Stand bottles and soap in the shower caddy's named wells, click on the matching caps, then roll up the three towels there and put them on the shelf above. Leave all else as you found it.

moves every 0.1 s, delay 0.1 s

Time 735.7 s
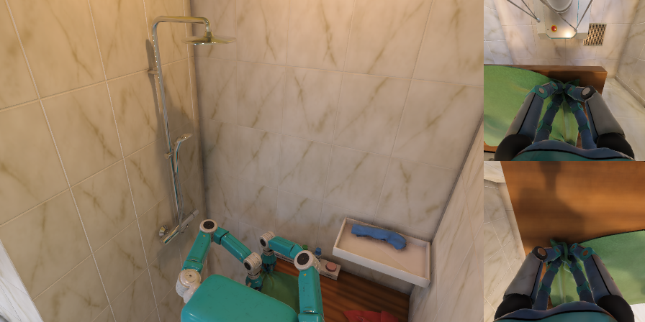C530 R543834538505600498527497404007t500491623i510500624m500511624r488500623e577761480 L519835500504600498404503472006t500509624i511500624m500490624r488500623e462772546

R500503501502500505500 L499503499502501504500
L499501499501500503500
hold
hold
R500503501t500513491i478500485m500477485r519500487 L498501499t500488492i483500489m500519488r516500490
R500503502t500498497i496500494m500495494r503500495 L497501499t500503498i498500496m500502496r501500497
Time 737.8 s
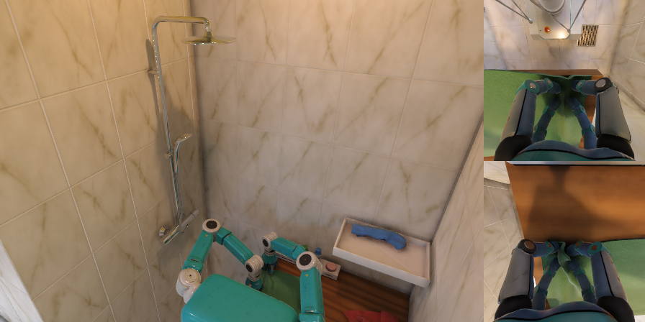C530 R543835540500600500527500404024t500479621i516500620m500517620r484500620e578763480 L518836499500600500404500473028t500523621i518500620m500481620r483500620e464771546

Ri503500502m500503502r497500502 Lt500501501i503500502m500497502r497500502
Rm500503502 Lt500501501
Rt500499501i502500501r498500502 Li502500501m500498501
R500496500t500497501i503500501m500504501r497500501 L500496500t500502501i503500501m500497501r497500501
R500493500t500495501i507500501m500508501r493500501 L499492500t500504501i506500501m500495501r493500501
R499488500t500493501i509500501m500509501r491500501 L498487499t500505501i507500501m500493501r491500501
R498483500i508500501m500508501r492500501 L497483499i506500501
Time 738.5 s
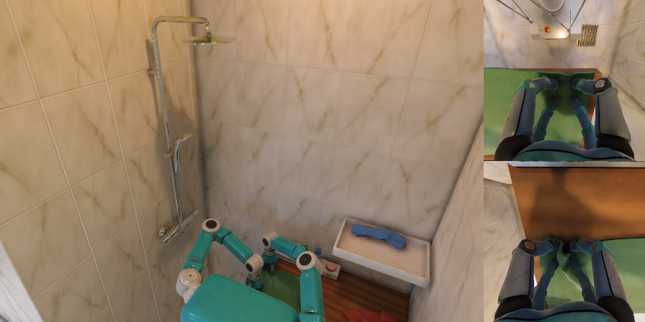C530 R543833540500600500527500404035t500475623i522500623m500523622r477500622e578762480 L517834500500600500404500473037t500526623i524500622m500476623r477500622e463769546

R495482503504500498500 L493483501
R491485505507500496500 L489486503m500498500
R490489505506500496500m500501500 L489490504
R493493504505500498500 L491493503
R497496502503500499500
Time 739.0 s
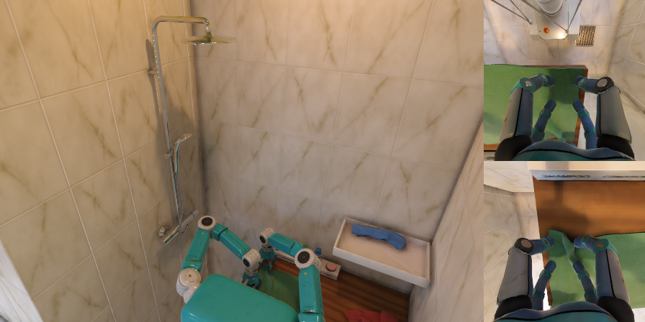C530 R539826543505600509527507404045t500471623i529500623m500529623r471500623e574757479 L513827501500600500404500473044t500529623i529500623m500471623r471500623e457765547

hold
L499499499
hold
hold
Re504509502
Re509518503
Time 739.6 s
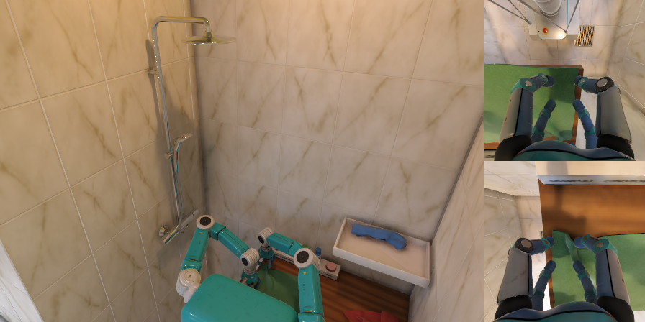C530 R539826543505599510528508404045t500471623i529500623m500529623r471500623e575758479 L512827501500600500404500473044t500529623i529500623m500471623r471500623e457765547

R500498500e509522504
Re509522503
R499498499e507523502 Le501501500
R499498499e505525502
Re503524501
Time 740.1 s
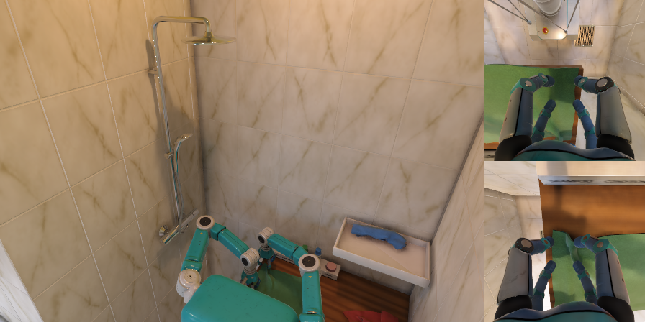C530 R539826543505599509527507404045t500471623i529500623m500529623r471500623e579770481 L513826501500600500404500473044t500529623i529500623m500471623r471500623e457766547

R499499499e502525500
R499498500501500500500e500521500 L500498499
Re500513500
hold
hold
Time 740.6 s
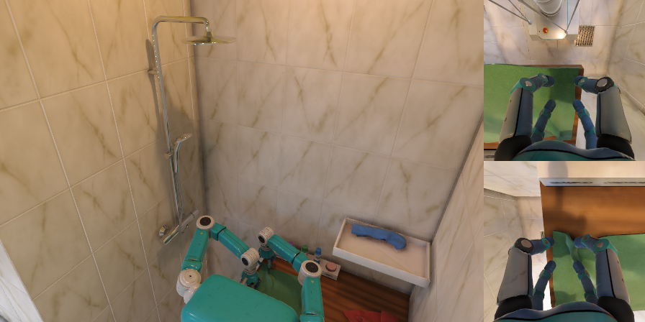C530 R539826543505599509527508404045t500471623i529500623m500529623r471500623e579778481 L513827501500600500404500473044t500529623i529500623m500471623r471500623e457766547

hold
hold
R504498495
R510498490499500501500
R517497484498500501500
R522497480497500501500
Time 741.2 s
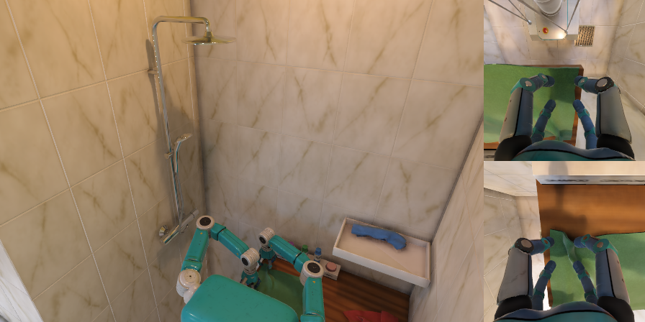C530 R542826541505600509527507404045t500471623i529500623m500529623r471500623e586778480 L513826501500600500404500473044t500529623i529500623m500471623r471500623e457766547

R524497478497500502500
R524497478497500502500
R524497478497500501500
R524497478497500501500
R525497478497500502500
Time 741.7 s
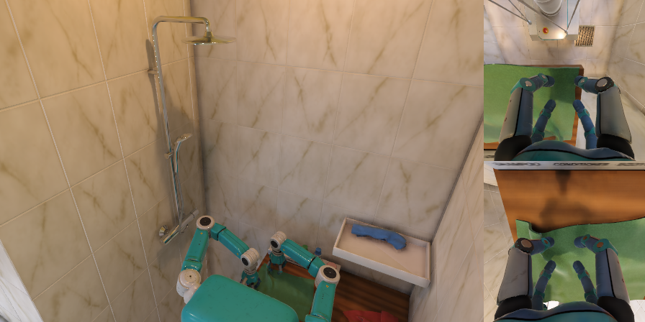C530 R555825529502600504527503404045t500471623i529500623m500529623r471500623e603780473 L513826501500600500404500473044t500529623i529500623m500471623r471500623e457766547

R525498478497500502500e526508484
R524500478
R524501478
R524502478
R524503478
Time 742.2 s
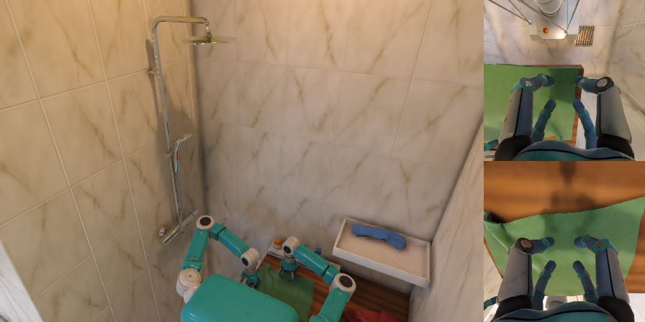C530 R569825516500600501527501404045t500471623i529500623m500529623r471500623e617783463 L513827501500600500404500473044t500529623i529500623m500471623r471500623e457766547

R524504478
R525503478
R524503478
R523504479
R521509481
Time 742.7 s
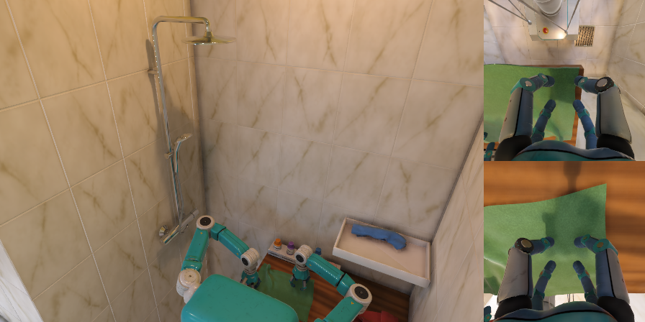C530 R581828505500600501527501404045t500471623i529500623m500529623r471500623e629785450 L513826501500600500404500473044t500529623i529500623m500471623r471500623e457766547

R517515484
R510516490
R504513495
R501507498
hold
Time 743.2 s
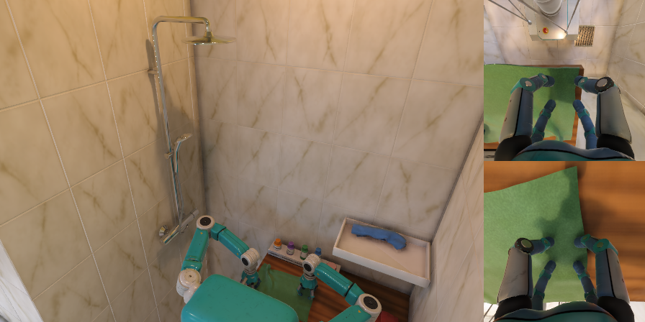C530 R587835499500600501527501404045t500471623i529500623m500529623r471500623e632788444 L513826501500600500404500473044t500529623i529500623m500471623r471500623e457766547

hold
R501500498i501500500
R503500496
R505500493m500501501
R507500491
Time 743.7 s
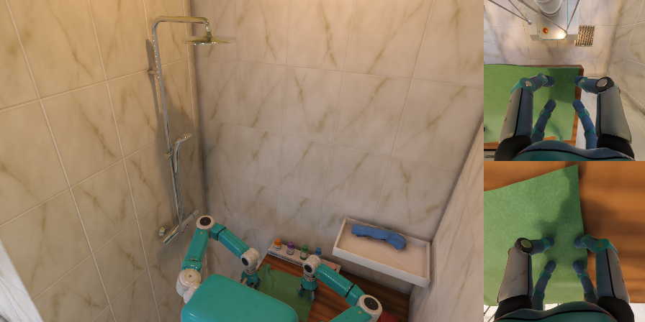C530 R588835498500600501527501404044t500471623i528500623m500528623r471500623e633788442 L513826501500600500404500473044t500529623i529500623m500471623r471500623e457766547

R508500491
R508500491i502500500
R507500491m500502501
R507500490
R506500492m500503501
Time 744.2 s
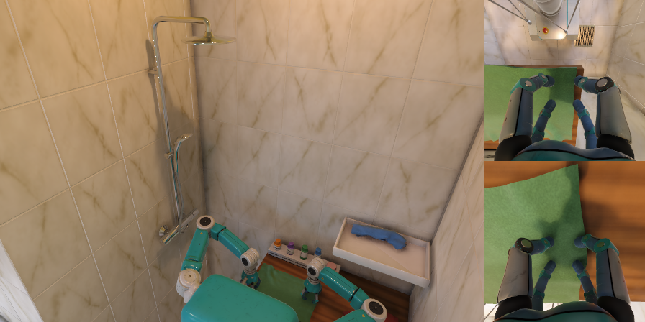C530 R592835494500600501527501404043t500471623i530500623m500528623r471500623e636788437 L513826501500600500404500473044t500529623i529500623m500471623r471500623e457766547

R504500494
R502500497
Rm500504501
hold
Ri500500501
R500499499
R500494499m500504501
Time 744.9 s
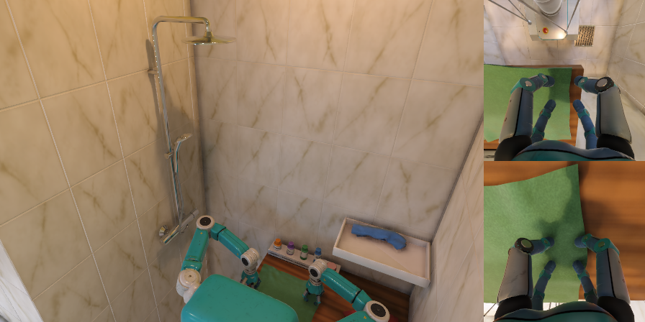C530 R593835492500600501527500404044t500471623i529500623m500529623r471500623e637787435 L513826501500600500404500473044t500529623i529500623m500471623r471500623e457766547

R498487501 L501499499500500499500
R492480507m500502501
R486479513m500498500 L501499498499500499500
R480485518499500499500m500497499 L502499498499500499500
R476492522 L502499498499500499500
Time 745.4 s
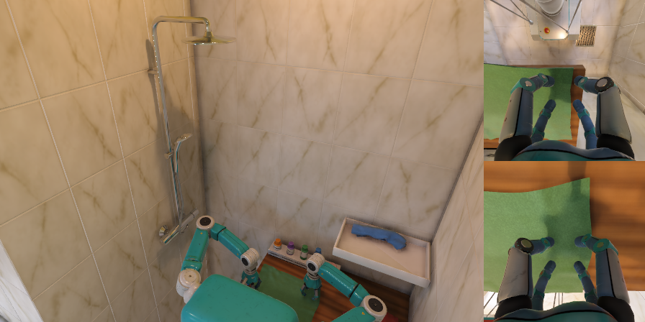C530 R588827498501600500527500404046t500471623i530500624m500530624r471500623e633784443 L513827501501600499404501473044t500529623i529500623m500471623r471500623e457766547

R474495524500500499500i499500499 L502499498500500498500
R474495524500500499500 L502499498500500498500
R474496523 L502499498
R475496523500500499500 L502499498499500499500
R475496524 L502500498
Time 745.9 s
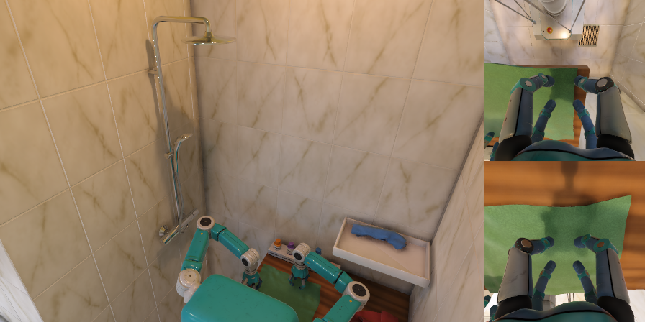C530 R575826511502600499527498404045t500471623i529500623m500529623r471500623e621783459 L515827500503600498404503473044t500529623i529500623m500471623r471500623e457767547

R474496524500500499500 L501499498499500498500
R474496523 L502499498
R474496523500500499500 L502499498
R474498524500500499500 L502500498499500499500
R474500524500500498500 L501499498499500498500
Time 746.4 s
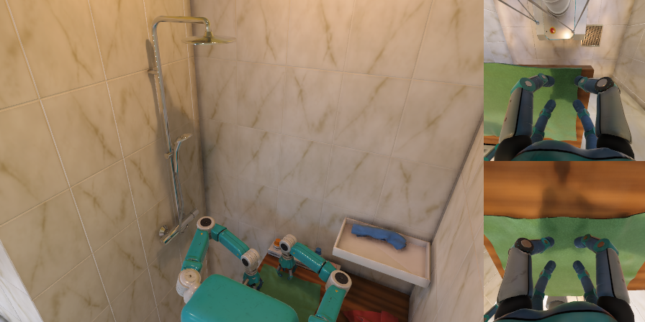C530 R561825525504600498527497404045t500471623i529500623m500529623r471500623e605780471 L516827499506600497404505473044t500529623i529500623m500471623r471500623e458768547

R474502523500500498500 L501499498
R474502523500500498500 L502499498500500499500
R474502523 L502499498499500499500
R474502522499500498500 L502499498499500498500
R480501517 L501499498
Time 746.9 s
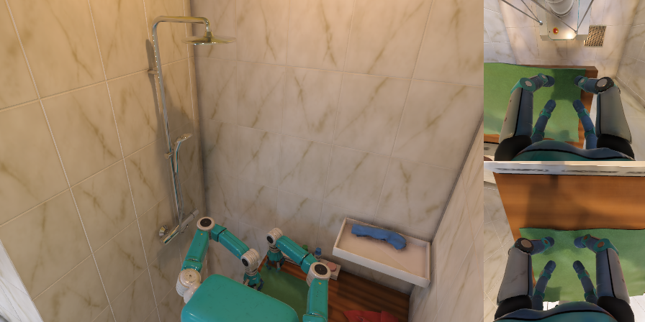C530 R548826538507600496527494404045t500471623i529500623m500529623r471500623e584778480 L517827499508600495404507473044t500529623i529500623m500471623r471500623e457768547

R486500512 L501499498
R494500506
L500499499
hold
hold
